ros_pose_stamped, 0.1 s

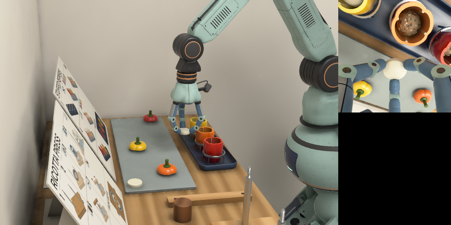R 421 136 84, 1 1 -100, -17 99 1, 32, tips 0 -24 146, 21 12 145, -21 12 145. Camera 482 1495 616, -1 -94 -33, -100 0 2
pose: {position: {x: 0.4211, y: 0.1357, z: 0.0844}, orientation: {x: -0.086, y: 0.996, z: 0.004, w: 0.007}}
gripper: {position: 0.0318}
thumb: {thumb_x: 0.0000, thumb_y: -0.0239, thumb_z: 0.1456}
index: {index_x: 0.0208, index_y: 0.0122, index_z: 0.1451}
middle: {middle_x: -0.0205, middle_y: 0.0117, middle_z: 0.1453}

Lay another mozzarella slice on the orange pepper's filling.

pose: {position: {x: 0.3871, y: 0.1246, z: 0.1075}, orientation: {x: -0.086, y: 0.996, z: 0.004, w: 0.002}}
gripper: {position: 0.0174}
thumb: {thumb_x: 0.0000, thumb_y: -0.0180, thumb_z: 0.1431}
index: {index_x: 0.0131, index_y: 0.0077, index_z: 0.1418}
middle: {middle_x: -0.0125, middle_y: 0.0072, middle_z: 0.1416}
